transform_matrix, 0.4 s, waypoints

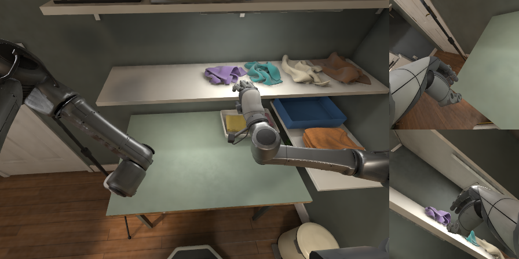R 629 -196 1216, 85 3 -53, 53 2 85, 35, tips 14 25 134, 25 76 136, 6 76 135, -11 77 131. L 390 235 983, -5 -7 -100, -50 -86 9, 33, tips 15 -26 134, 25 -75 136, 7 -75 135, -11 -75 131. Base. Camera 133 -6 1622, 65 -4 -76, -6 -100 0
right matrix: -0.040 0.530 0.847 0.629 0.999 0.023 0.032 -0.196 -0.003 0.847 -0.531 1.216; gripper: 0.035; thumb: 0.014 0.025 0.134; index: 0.025 0.076 0.136; middle: 0.006 0.076 0.135; ring: -0.011 0.077 0.131
left matrix: 0.866 -0.498 -0.045 0.390 -0.500 -0.863 -0.073 0.235 -0.002 0.086 -0.996 0.983; gripper: 0.033; thumb: 0.015 -0.026 0.134; index: 0.025 -0.075 0.136; middle: 0.007 -0.075 0.135; ring: -0.011 -0.075 0.131
base: 0.000 0.000 0.000

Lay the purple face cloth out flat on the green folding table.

right matrix: -0.052 0.558 0.828 0.785 0.999 0.028 0.043 -0.189 0.001 0.829 -0.559 1.191; gripper: 0.034; thumb: 0.014 0.026 0.134
left middle: 0.007 -0.076 0.136
